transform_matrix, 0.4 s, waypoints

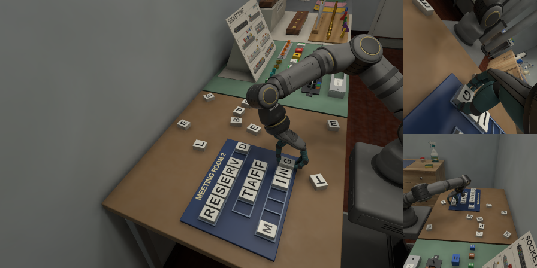R 371 155 33, 6 8 -99, -100 1 -6, 34, tips 11 16 104, 18 63 105, 3 63 105. Base. Camera 361 676 556, 36 -67 -65, -90 -43 -6
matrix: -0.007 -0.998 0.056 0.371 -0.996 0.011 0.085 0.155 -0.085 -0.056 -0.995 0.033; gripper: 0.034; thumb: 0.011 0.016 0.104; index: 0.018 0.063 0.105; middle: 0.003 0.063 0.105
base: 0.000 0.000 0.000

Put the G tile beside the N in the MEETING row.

matrix: -0.010 -1.000 -0.001 0.373 -1.000 0.010 0.015 0.158 -0.015 0.001 -1.000 0.024; gripper: 0.019; thumb: 0.015 0.044 0.095; index: 0.017 0.045 0.100; middle: 0.003 0.054 0.102
